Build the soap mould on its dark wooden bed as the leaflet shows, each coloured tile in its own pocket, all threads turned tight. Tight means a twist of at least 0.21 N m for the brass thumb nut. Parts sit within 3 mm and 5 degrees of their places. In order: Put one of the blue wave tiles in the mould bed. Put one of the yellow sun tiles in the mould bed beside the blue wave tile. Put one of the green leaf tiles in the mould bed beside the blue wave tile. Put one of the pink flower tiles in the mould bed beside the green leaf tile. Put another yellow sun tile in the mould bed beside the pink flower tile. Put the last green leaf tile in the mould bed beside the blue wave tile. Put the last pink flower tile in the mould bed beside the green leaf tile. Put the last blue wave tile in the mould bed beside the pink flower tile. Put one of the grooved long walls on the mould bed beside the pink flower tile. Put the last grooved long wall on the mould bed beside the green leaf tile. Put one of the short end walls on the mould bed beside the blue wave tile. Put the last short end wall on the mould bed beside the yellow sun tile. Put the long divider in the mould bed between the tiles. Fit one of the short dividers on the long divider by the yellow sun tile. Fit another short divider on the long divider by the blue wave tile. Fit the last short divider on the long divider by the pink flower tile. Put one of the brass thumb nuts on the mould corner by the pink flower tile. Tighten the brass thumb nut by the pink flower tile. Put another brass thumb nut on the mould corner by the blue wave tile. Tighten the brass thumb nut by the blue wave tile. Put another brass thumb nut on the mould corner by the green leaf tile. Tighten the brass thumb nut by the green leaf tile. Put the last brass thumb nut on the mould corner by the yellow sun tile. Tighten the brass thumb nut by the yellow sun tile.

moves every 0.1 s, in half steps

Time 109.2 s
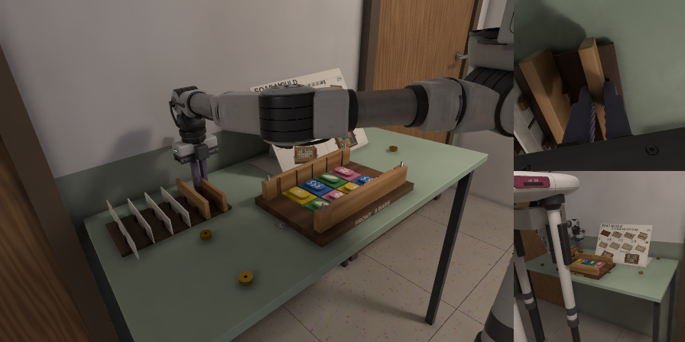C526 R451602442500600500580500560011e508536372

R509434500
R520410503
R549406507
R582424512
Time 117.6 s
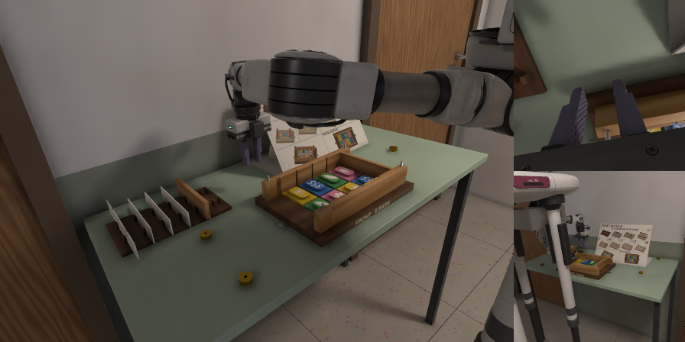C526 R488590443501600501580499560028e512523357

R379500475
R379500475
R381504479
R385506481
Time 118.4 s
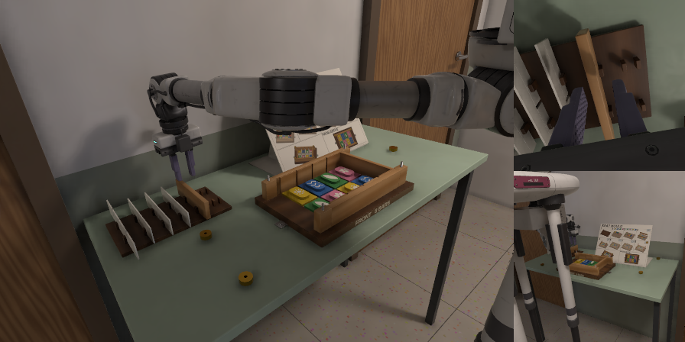C526 R442594434501600501580499560028e508531373

R492514502
hold
hold
hold
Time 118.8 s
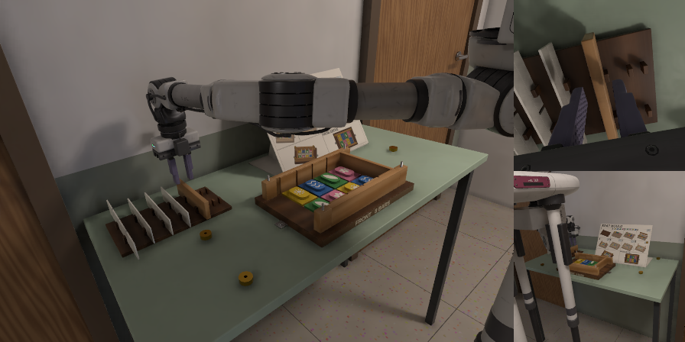C526 R441596434501600501580499560028e508532374

hold
R500508500
R500518500
R500528500
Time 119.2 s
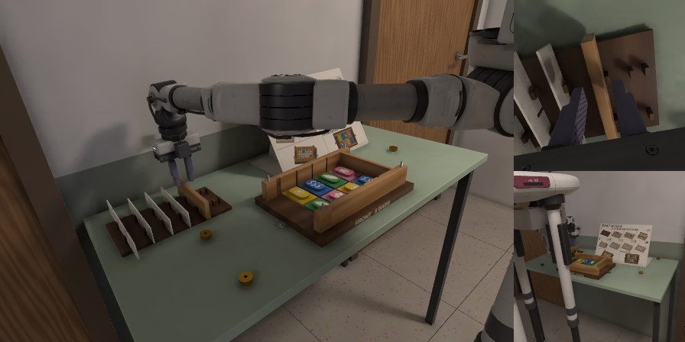C526 R441598434500600500580499560028e508532374

R500532500498500501500
R500528500
R500518500
R498508501
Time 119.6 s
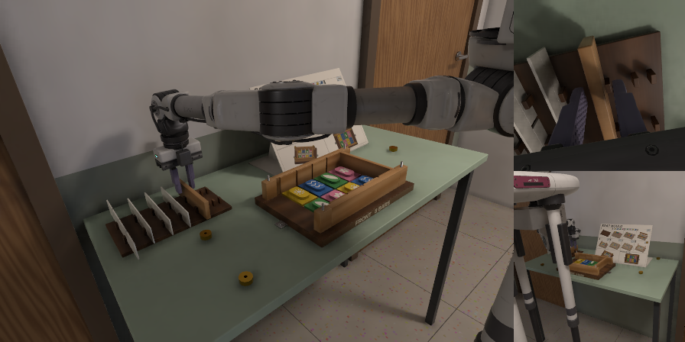C526 R441603434500600500580500560028e508535374

hold
R500500500
R499500498501500502472
hold
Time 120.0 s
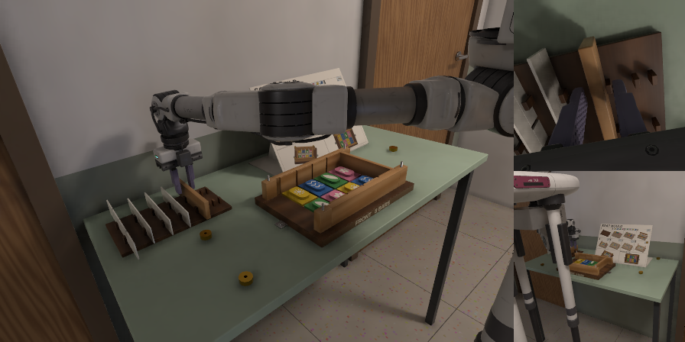C526 R441603434499600500580500560028e508535374

R500500500500500500500
hold
hold
hold
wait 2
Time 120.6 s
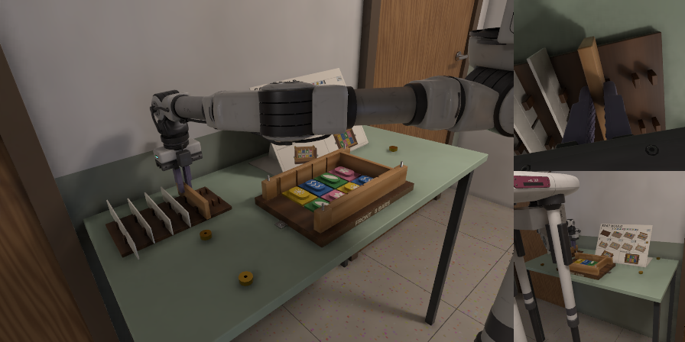C526 R441603434500600500580500560011e508535374

R500484500
R502466499
R508434498
R520414496
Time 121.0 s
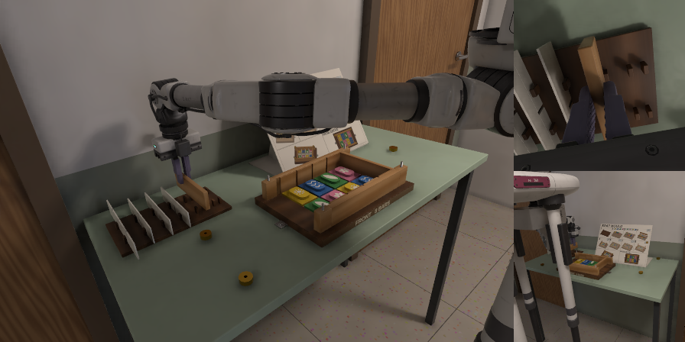C526 R442596434500600500580500560011e508532373

R550410491
R580426484
R605454479e524466414
R616478478e526480415
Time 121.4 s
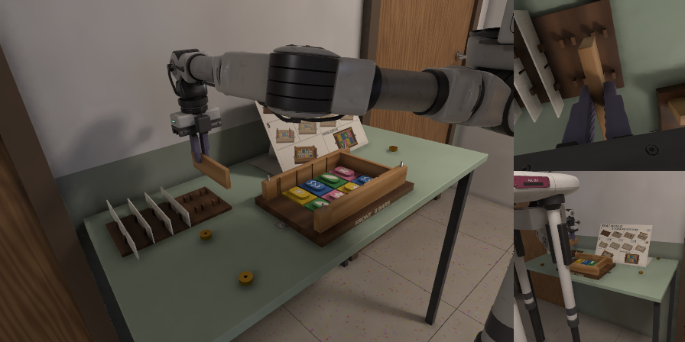C526 R460581431499600500580501560011e512521359

R619494476
R621498475
R622500477
R622502477
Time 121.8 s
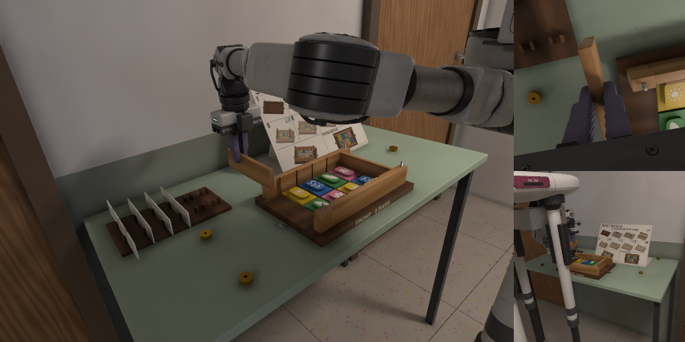C526 R482580426499600500580501560011e518518343

R620504478
R616506478
R599514480
R578518484
